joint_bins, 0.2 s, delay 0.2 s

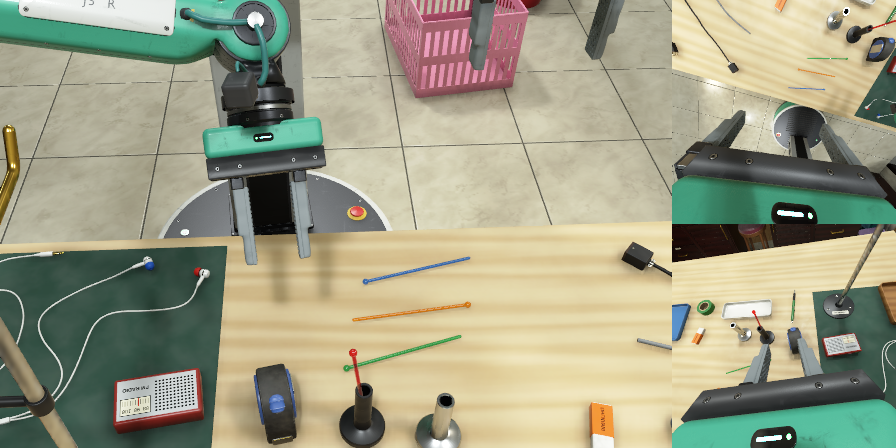R joints 95 21 -104 109 44 -78 97, 637 -12 195, 70 2 -71, 2 -100 -1, 40. L joints 108 54 -92 110 104 -98 57, 530 263 323, 0 0 -100, 0 -100 0, 110. Torso joints 644. Camera 1091 -23 711, -68 10 -73, 15 99 0

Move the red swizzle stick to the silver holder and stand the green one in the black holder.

115 111 114 110 87 122 148 93 126 128 129 129 127 128 128 255 129
